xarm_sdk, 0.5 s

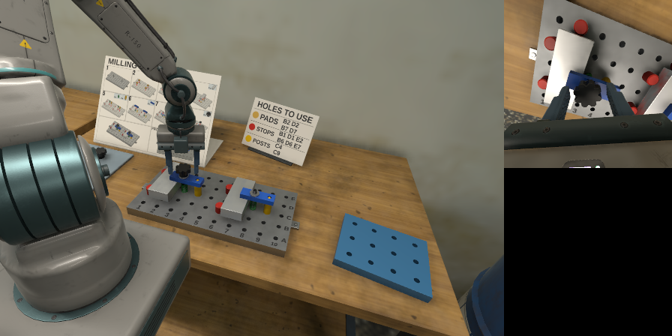R 414 7 104, 0 1 -100, 40 -91 -1, 56. Base. Camera -131 -283 552, 80 15 -58, 25 -96 9
arm.set_servo_cartesian([414.5, 7.1, 103.8, -179.6, -0.2, 23.8])
arm.set_gripper_position(429)
base.move(0.0, 0.0, 0.0)

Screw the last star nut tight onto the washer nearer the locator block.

arm.set_servo_cartesian([425.2, 56.8, 143.5, -179.8, -0.6, 51.0])
